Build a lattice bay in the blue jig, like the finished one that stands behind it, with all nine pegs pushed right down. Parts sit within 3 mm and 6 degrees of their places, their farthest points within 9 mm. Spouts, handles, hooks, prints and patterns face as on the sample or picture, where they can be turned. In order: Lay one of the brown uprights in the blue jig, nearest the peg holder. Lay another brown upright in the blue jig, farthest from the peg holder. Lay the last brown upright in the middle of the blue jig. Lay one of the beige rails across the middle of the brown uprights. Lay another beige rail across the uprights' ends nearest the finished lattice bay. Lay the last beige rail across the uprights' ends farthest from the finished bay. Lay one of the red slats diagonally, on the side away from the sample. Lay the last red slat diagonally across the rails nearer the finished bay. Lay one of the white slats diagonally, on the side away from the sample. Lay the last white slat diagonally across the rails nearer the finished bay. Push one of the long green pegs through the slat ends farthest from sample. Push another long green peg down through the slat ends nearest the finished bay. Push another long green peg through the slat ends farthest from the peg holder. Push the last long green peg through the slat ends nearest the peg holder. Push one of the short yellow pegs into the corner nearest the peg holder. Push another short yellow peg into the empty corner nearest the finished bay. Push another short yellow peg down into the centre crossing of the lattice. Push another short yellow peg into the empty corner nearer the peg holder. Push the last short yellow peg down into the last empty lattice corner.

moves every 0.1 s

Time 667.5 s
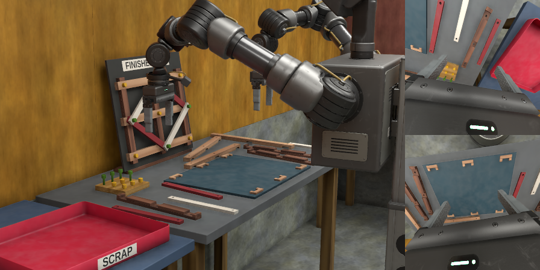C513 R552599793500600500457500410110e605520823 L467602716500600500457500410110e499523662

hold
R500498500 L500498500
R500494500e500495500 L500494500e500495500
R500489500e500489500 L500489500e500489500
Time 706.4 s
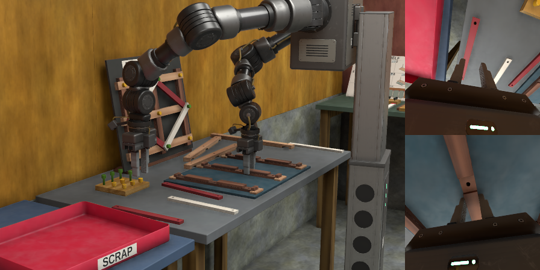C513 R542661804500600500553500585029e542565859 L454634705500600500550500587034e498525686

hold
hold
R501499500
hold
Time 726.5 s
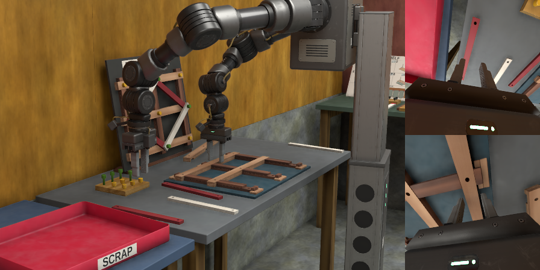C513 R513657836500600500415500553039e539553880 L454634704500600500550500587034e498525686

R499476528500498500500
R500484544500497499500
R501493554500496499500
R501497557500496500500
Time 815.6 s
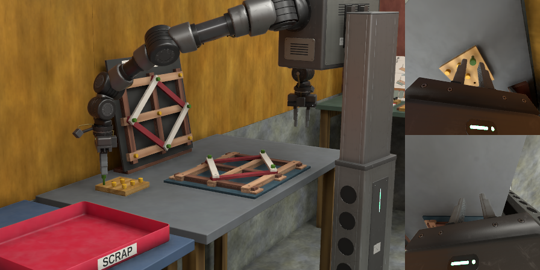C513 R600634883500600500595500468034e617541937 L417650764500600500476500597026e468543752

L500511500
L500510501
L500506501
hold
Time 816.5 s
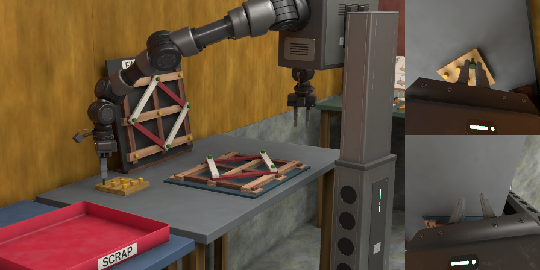C513 R600634883500600500595500468034e617541937 L417654764500600500476500597014e469547755

hold
hold
L500495500
L501489500
L504479500
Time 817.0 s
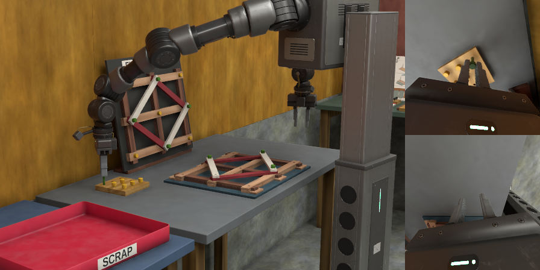C513 R600634883500600500595500468034e617541937 L417651764500600500476500597014e469545754

L511473500
L527473501
L542478503e500467457
L551484504e504476459
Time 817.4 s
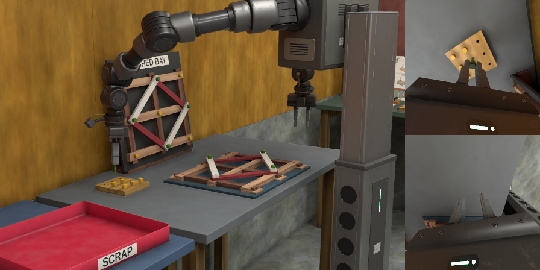C513 R600634883500600500595500468034e617541937 L429640765499600500476500597014e467532738

L556489504e507485463
L556492504e507492470
L556494504e506494478
L556495504
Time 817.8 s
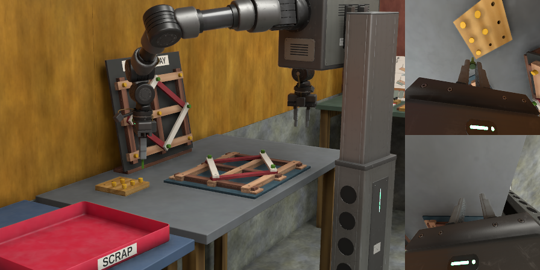C513 R600634883500600500595500468034e617541937 L452637767499600500476500597014e470527725

L557495504
L557495504
L556494504
L556495504
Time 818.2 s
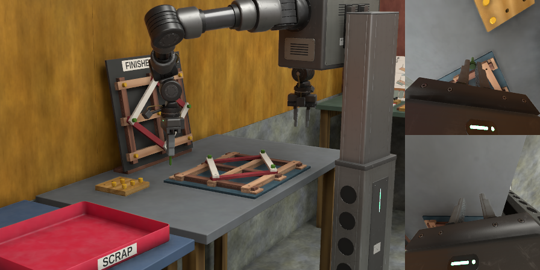C513 R600634883500600500595500468034e617541937 L476635769499600500476500597014e472527721

L556495504
L556496504e496506514
L555498504
L550502504
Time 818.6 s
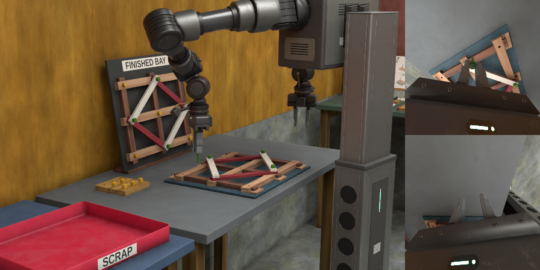C513 R600634883500600500595500468034e617541937 L499633770499600500476500597014e470530725

L543506503
L531512502
L519517501
L508516500
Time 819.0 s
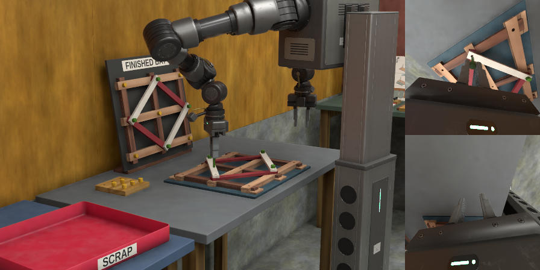C513 R600634883500600500595500468034e617541937 L510639771500600500476500597014e469537734

L503511500
L500505500
hold
hold
hold
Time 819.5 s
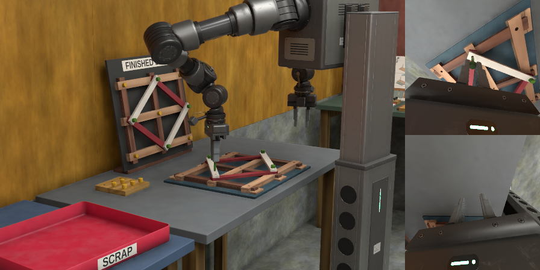C513 R600634883500600500595500468034e617541937 L510641771500600500476500597014e470540735

hold
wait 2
L501503500
L502507501
L502509501
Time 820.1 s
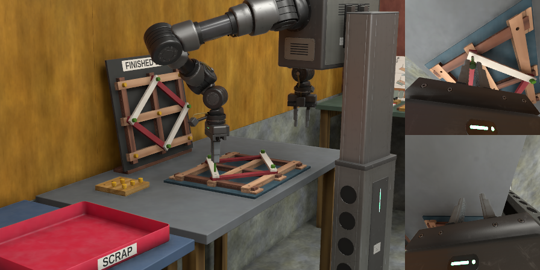C513 R600634883500600500595500468034e617541937 L511642771500600500476500597014e470541735

L501510500
L499510499
L498511499
L498513499e501505500
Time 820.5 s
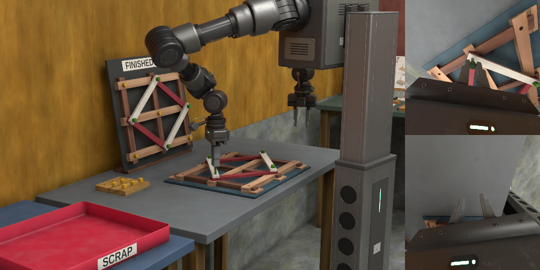C513 R600634883500600500595500468034e617541937 L511646771500600500476500597014e471543735

L499515500e501508502
L499516500e501508504
L499516500
L499513500
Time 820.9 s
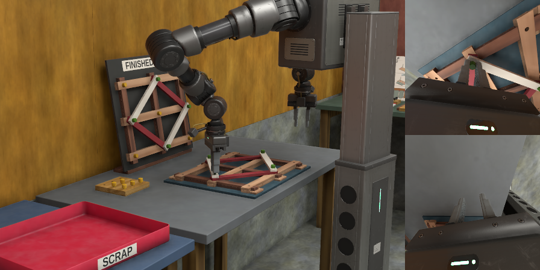C513 R600634883500600500595500468034e617541937 L510651771500600500476500597014e471546736

L499510500
L499507500
hold
hold
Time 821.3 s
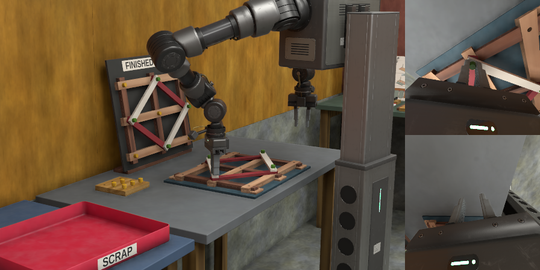C513 R600634883500600500595500468034e617541937 L510653771500600500476500597014e471546736

hold
L500502500
L500500500500500500510
L500500500500500500508
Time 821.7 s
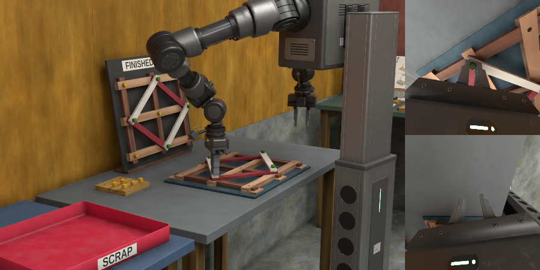C513 R600634883500600500595500468034e617542937 L510653771500600500476500597014e471547736

hold
hold
hold
hold
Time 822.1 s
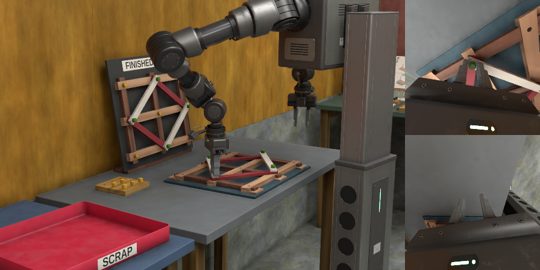C513 R600634883500600500595500468034e617541937 L510653772500600500476500597022e471547736

hold
hold
L500499500
L500495500
L500491500
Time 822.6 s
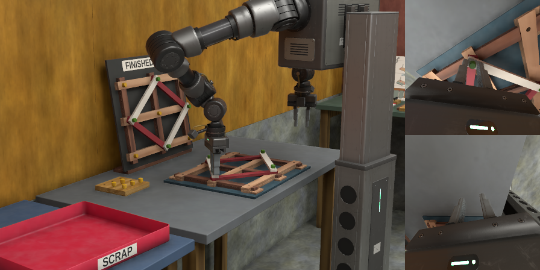C513 R600634883500600500595500468034e617541937 L510651772500600500476500597022e471546736

L500490500
L500492500
L500495500
hold
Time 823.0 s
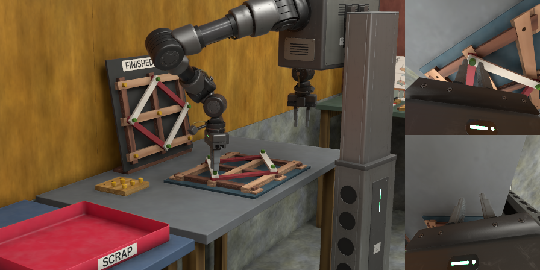C513 R600634883500600500595500468034e617541937 L510648772500600500476500597022e471544735

hold
L501500500500500500478
hold
hold
hold
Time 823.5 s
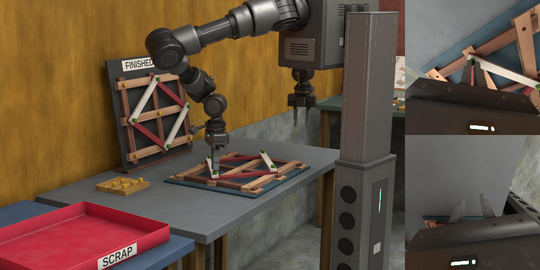C513 R600634883500600500595500468034e617541937 L510648772500600500476500597000e471544735

hold
hold
L500501500
L500504500
L500508500
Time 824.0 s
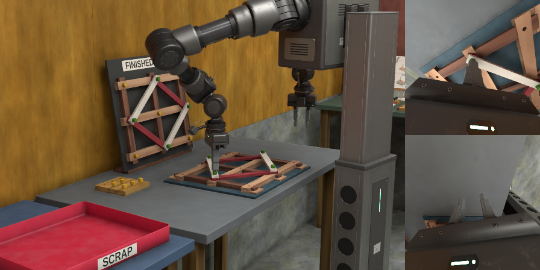C513 R600634883500600500595500468034e617541937 L510649772500600500476500597000e471545735

L500509500
L500509500
L500510500
hold
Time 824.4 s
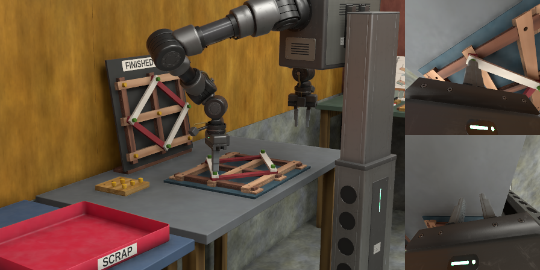C513 R600634883500600500595500468034e617541937 L511650772499600500476500597000e471545735

hold
L500500500
L499490500
L493479500
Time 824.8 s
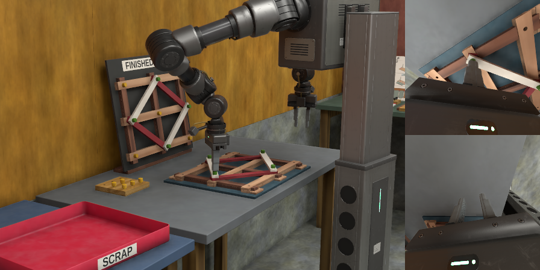C513 R600634883500600500595500468034e617542937 L510649771500600500476500597000e471545735

L484473500500500500526
L468479500
L454490500e500476480
L444498500e501481483
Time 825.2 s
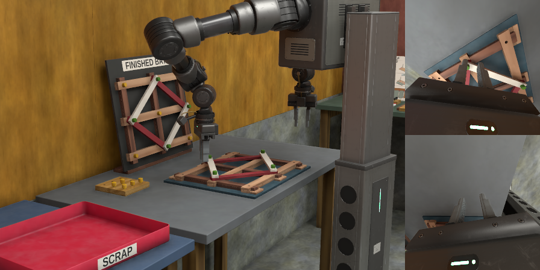C513 R600634883500600500595500468034e617541937 L498640771500600500476500597026e470535729

L442503500e501487488
L442505500e501493493
L443505500e499494500
L444506499
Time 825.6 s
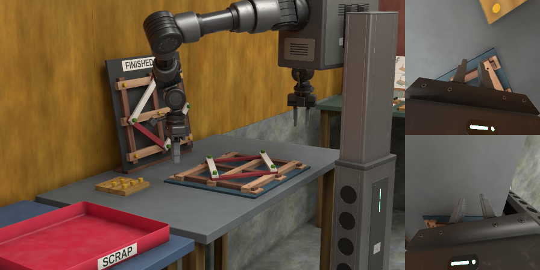C513 R600634883500600500595500468034e617541937 L474642771500600500476500597026e471531726

L445508500
L449511501
L456514500
L468517500
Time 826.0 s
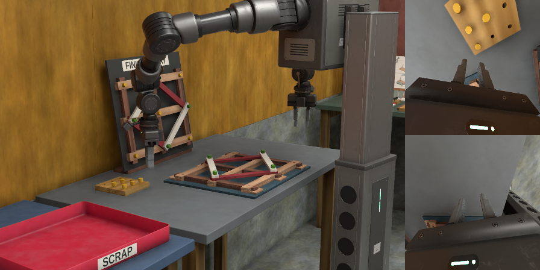C513 R600634883500600500595500468034e617541937 L453647771500600500476500597026e469533731

L478518500
L490515499
L497510500
L501506500
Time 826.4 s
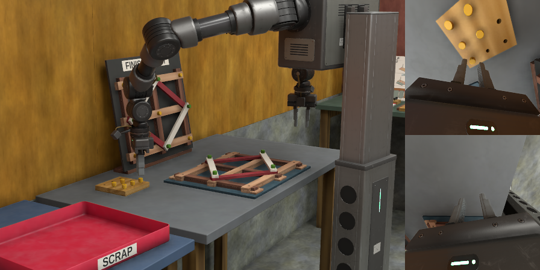C513 R600634883500600500595500468034e617541937 L447653771500600500476500597026e469537736

hold
hold
hold
hold
L500502500
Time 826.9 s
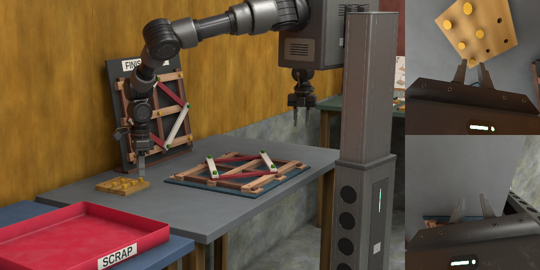C513 R600634883500600500595500468034e617541937 L447653771500600500476500597026e469537736

L500505500
L501509500
L501511500
L500509500
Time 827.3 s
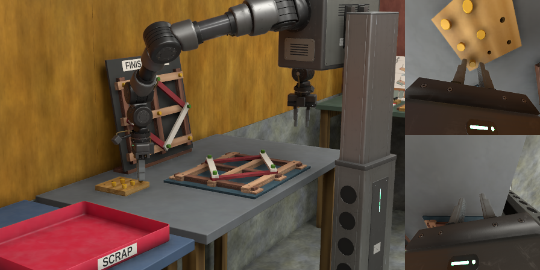C513 R600634883500600500595500468034e617541937 L447657771500600500476500597026e469539737

L500506500
hold
hold
L500500500500500500474
hold
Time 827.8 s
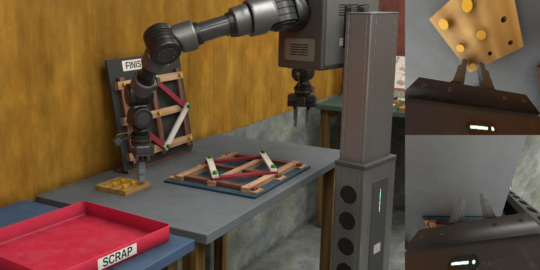C513 R600634883500600500595500468034e617541937 L447658771500600500476500597026e469541738

hold
hold
hold
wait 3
L500494500
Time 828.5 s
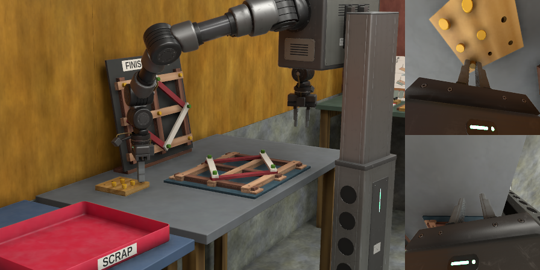C513 R600634883500600500595500468034e617541937 L447658771500600500476500597014e469541738

L501488500
L505477502e498483492
L512471506
L527471514
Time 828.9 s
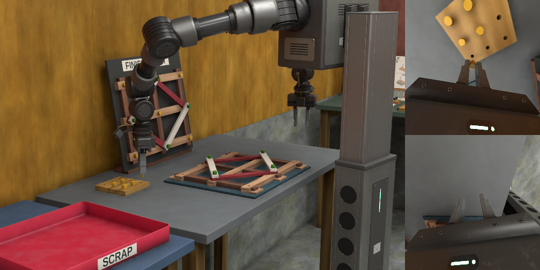C513 R600634883500600500595500468034e617541937 L449650772499600500476500597014e469535735

L542478520
L550485525
L551492526e497501513
L548498525e496504520
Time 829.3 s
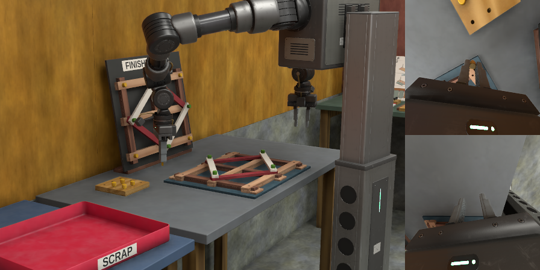C513 R600634883500600500595500468034e617541937 L468643781499600500476500597014e468533735

L543504522e497508523
L532512515
L520518510
L509517504
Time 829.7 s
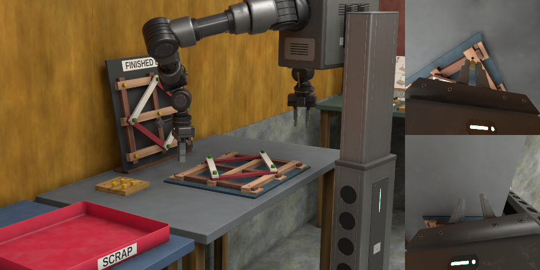C513 R600634883500600500595500468034e617541937 L482647789500600499476500597014e467538744

L502512501
hold
L501502500
hold
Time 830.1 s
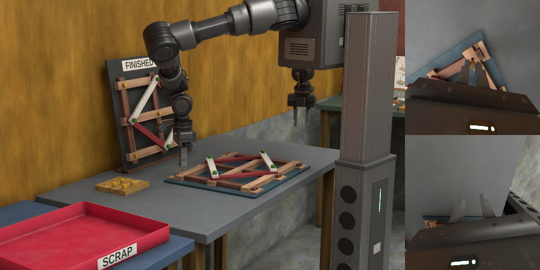C513 R600634883500600500595500468034e617541937 L483650789500600500476500597014e468540745

L500500500
hold
hold
hold
L500504500
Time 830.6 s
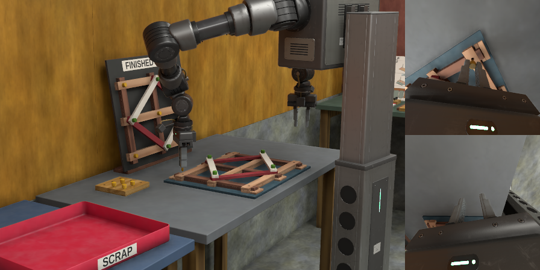C513 R600634883500600500595500468034e617541937 L482651789500600500476500597014e468540745

L500507500
L500509500
L500510500
L500511500
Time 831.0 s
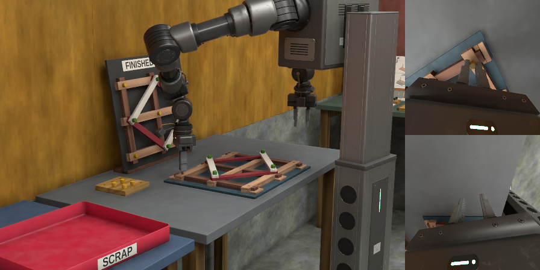C513 R600634883500600500595500468034e617541937 L482654789500600500476500597014e468542746

L500512499
L500513499
L500513499
hold
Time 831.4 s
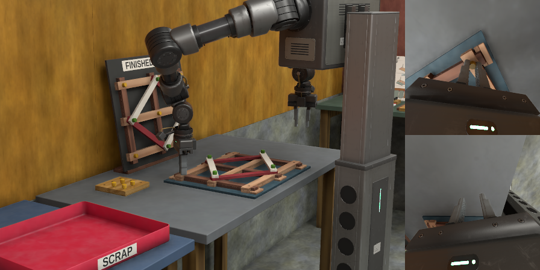C513 R600634883500600500595500468034e617541937 L483658789500600500476500597015e469544747

hold
hold
L500502500
L500500500500500500510
L500499500500500500508
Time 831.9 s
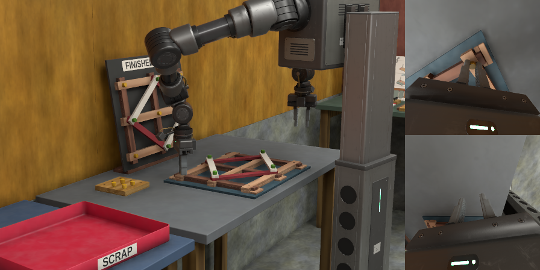C513 R600634883500600500595500468034e617542937 L483658789500600500476500597014e469544747

hold
hold
hold
L500496500
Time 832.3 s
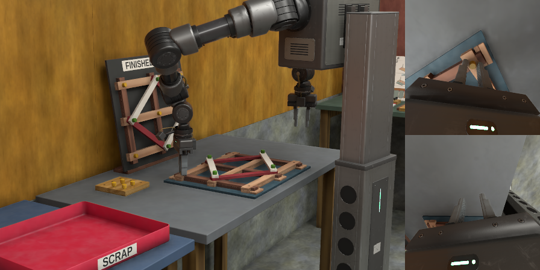C513 R600634883500600500595500468034e617541937 L483657789500600500476500597022e469544747

L500492500
L499490500
L499491499
hold
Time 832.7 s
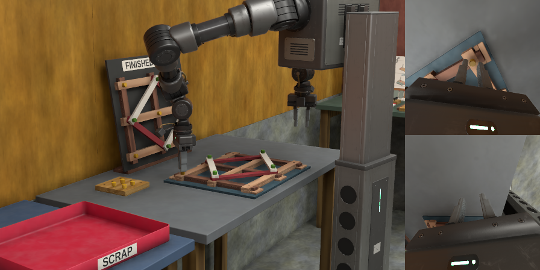C513 R600634883500600500595500468034e617541937 L482654789500600500476500597022e468542745

hold
hold
L500500500500500500478
hold
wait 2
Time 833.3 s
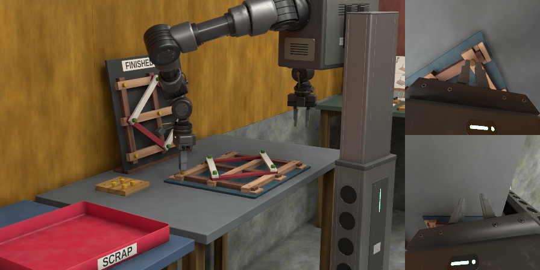C513 R600634883500600500595500468034e617541937 L482653789500600500476500597006e468542745

hold
hold
L500502500
L500506500
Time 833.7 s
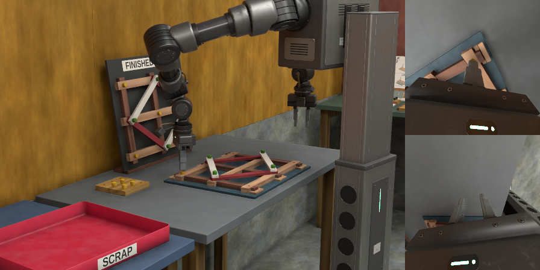C513 R600634883500600500595500468034e617541937 L482654789500600500476500597000e468542745

L501508500
L501508500
L501510500
hold
